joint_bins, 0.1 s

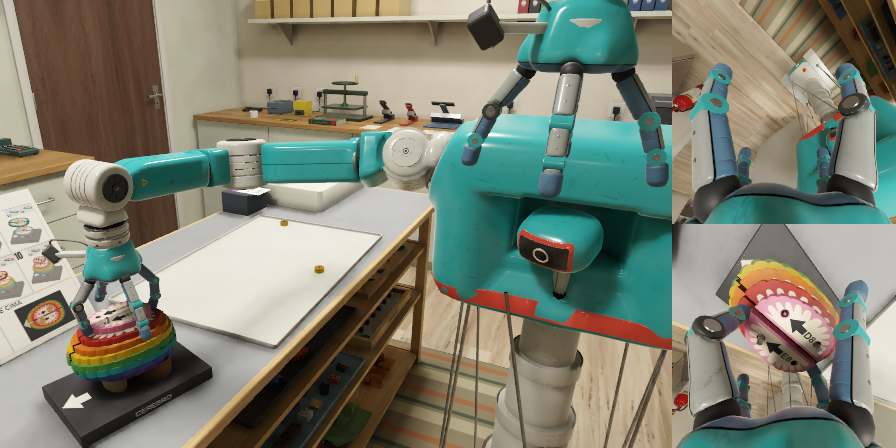R joints 33 82 -22 76 -96 96 14, 422 -606 148, -1 0 -100, -96 27 1, 88, tips 0 -52 123, 81 0 120, 0 49 123, -77 0 122. L joints 123 19 -62 55 -69 114 -20, 418 -18 457, 0 0 -100, 0 -100 0, 126, tips 0 73 123, 73 0 123, 0 -73 123, -73 0 123. Torso joints 414. Base. Camera 865 -6 550, -84 -42 -35, -45 89 1

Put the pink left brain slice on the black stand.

128 128 128 128 128 128 128 149 128 125 130 128 128 128 128 132 132 128 128 128 128 128 128 128 128 128 128 255 128 128 128 128 128 128 128 128 128 128 128 128 128 128 128 128
